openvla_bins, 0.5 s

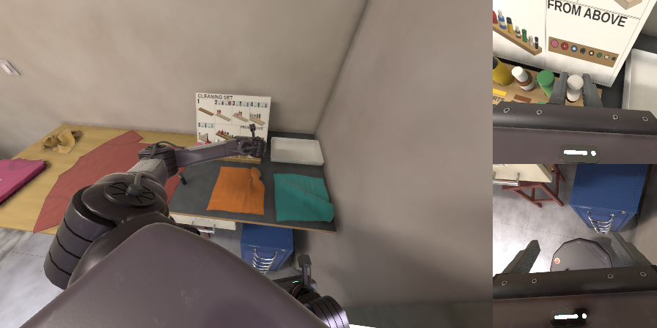R 98 351 522, -28 19 94, 96 2 28, 110. L 29 -103 875, -7 -19 98, 100 -6 5, 21. Base. Head 38 48. Camera 670, 0 -66 -75

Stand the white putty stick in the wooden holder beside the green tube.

128 128 128 128 128 128 255 128 131 131 128 128 128 39 128 128 128 128 128
